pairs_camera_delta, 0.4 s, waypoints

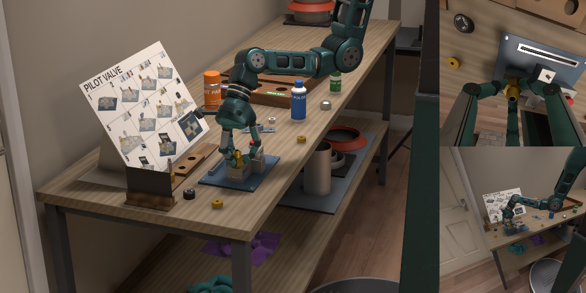R 43 28 1715, 4 92 40, 60 -34 72, 23, tips 0 -20 152, 17 10 151, -17 10 151. Base. Camera 1636, -3 -91 -40

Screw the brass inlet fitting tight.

position x=+0 y=-1 z=+0 rotation rx=+0.5 ry=+13.4 rz=+6.5 grip=-15 thumb thumb_x=+0 thumb_y=+13 thumb_z=-6 index index_x=-15 index_y=-9 index_z=-8 middle middle_x=+15 middle_y=-9 middle_z=-8 | base forward=+0 left=+0 turn_left=+0.0
